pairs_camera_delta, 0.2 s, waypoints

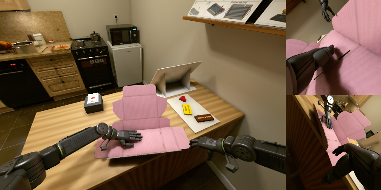R 276 281 560, -3 76 65, -73 -45 51, 74, tips 13 -3 104, 20 83 105, 5 84 105, -8 34 56, -18 33 50. L -90 297 703, 22 73 65, -96 27 2, 37, tips 48 -77 62, 22 -122 80, 4 -131 84, -16 -125 78, -34 -104 71. Base. Head -4 39. Camera 1484, 0 -78 -63

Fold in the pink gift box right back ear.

R: position x=-20 y=-44 z=+41 rotation rx=-0.6 ry=+4.6 rz=+3.1 grip=-16 thumb thumb_x=+0 thumb_y=+6 thumb_z=+0 index index_x=+0 index_y=-10 index_z=+0 middle middle_x=+0 middle_y=-11 middle_z=+0 ring ring_x=+0 ring_y=+0 ring_z=+0 little little_x=+0 little_y=+0 little_z=-1 | L: position x=-1 y=+4 z=+2 rotation rx=-0.4 ry=-0.6 rz=+1.5 grip=-2 thumb thumb_x=+0 thumb_y=+0 thumb_z=+0 index index_x=+0 index_y=-4 index_z=-7 middle middle_x=+0 middle_y=+7 middle_z=+8 ring ring_x=+1 ring_y=+1 ring_z=+1 little little_x=+0 little_y=+0 little_z=+0 | base forward=+0 left=+0 turn_left=+0.0
